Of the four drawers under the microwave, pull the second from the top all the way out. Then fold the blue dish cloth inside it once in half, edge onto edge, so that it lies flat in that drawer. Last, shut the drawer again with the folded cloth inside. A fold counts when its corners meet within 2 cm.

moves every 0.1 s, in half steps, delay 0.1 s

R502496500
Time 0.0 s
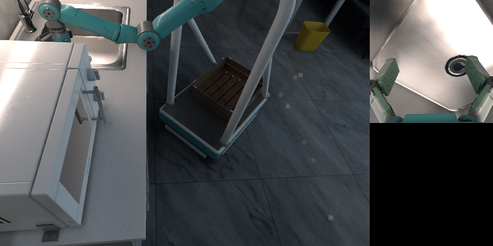C553 R379688475500600500423500563096

R500490500502498504500
R496478498507498508497
R489462493511496513500
R483444489516492521494
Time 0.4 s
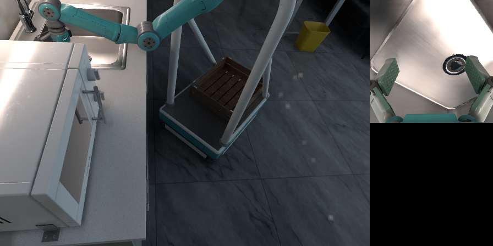C553 R378686474496600503422495562096

R483430481520490525500
R486420473522490524491
R493416462522490524500
R501416456522490526497
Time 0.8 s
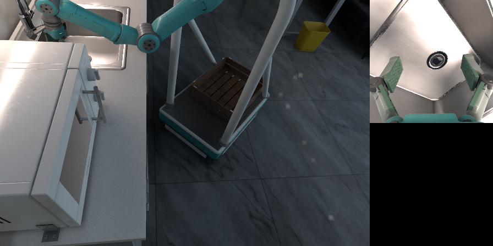C553 R374670469478596517420472554087

R508418445522490524500
R518422439520490523496
R529426436518490521500
R541434433513490519497
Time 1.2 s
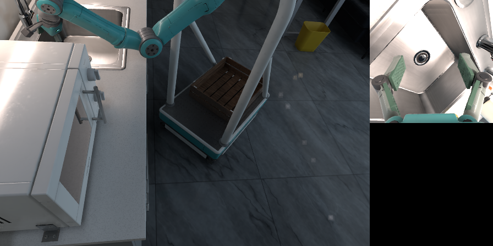C553 R377653457459587529424450541080

R551442432509490519500
R561452435507490518497
R574462440505488518500
R582472448501486518497
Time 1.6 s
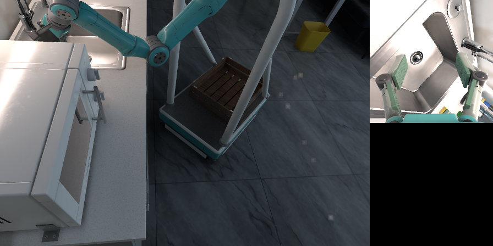C553 R389641442445578531429437531073

R587482454499486516500
R591492459499488514497
R596500463497488512500
R596504467497486510500
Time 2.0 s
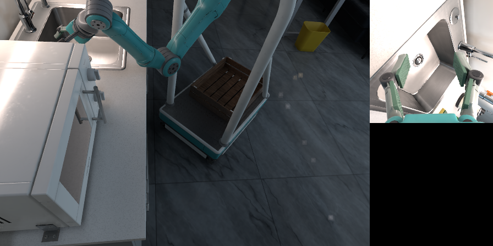C553 R408638431433570524434429524067

R596510469497488508500
R596514469496488506494
R596518467496488504500
R594522467496490504500
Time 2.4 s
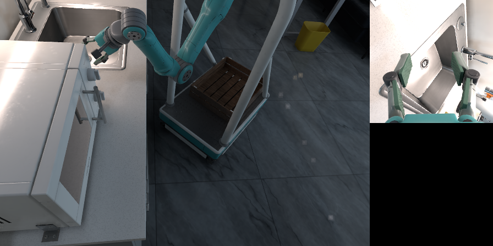C553 R430640424426566515437425520061

R592526465496490504500
R592528463496490502495
R591528461498490500500
R589530461498492500500
